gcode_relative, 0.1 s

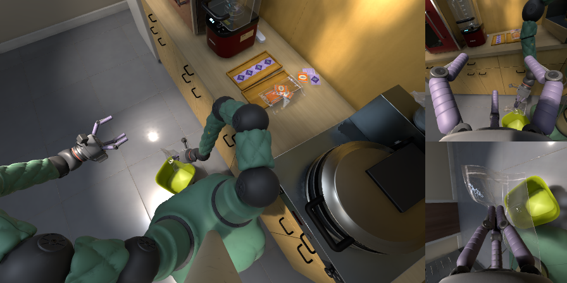R 442 -8 597, 48 58 -66, 46 -81 -38, 4. L 478 110 1048, 14 -99 -7, -95 -16 28, 102. Camera 25 -28 1714, 32 -19 -93, -51 -86 0

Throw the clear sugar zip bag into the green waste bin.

T1 G91 G1 X-2.5 Y9.1 Z-21.2 A0.0 B-0.1 C1.5 S0.0
